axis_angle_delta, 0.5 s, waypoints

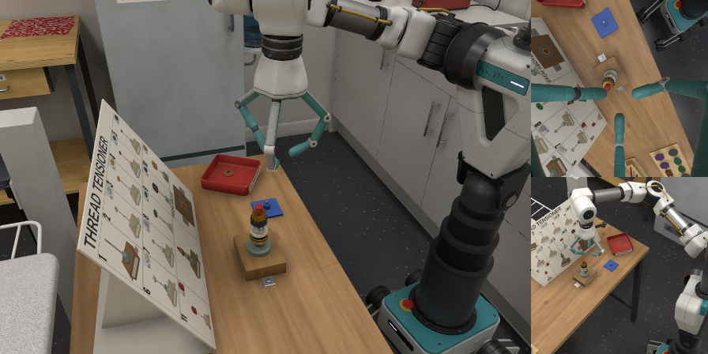R 568 -31 212, 1 0 -100, -38 93 0, 39, tips 0 -26 167, 22 13 167, -22 13 167. Camera 867 518 640, -36 -73 -58, -90 44 1

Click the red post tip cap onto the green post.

position: -1.4 0.1 1.7; rotation: -0.37 0.92 -0.13 0.4; gripper: 3.9; thumb: 0.0 0.0 0.0; index: 0.0 0.0 0.0; middle: 0.0 0.0 0.0
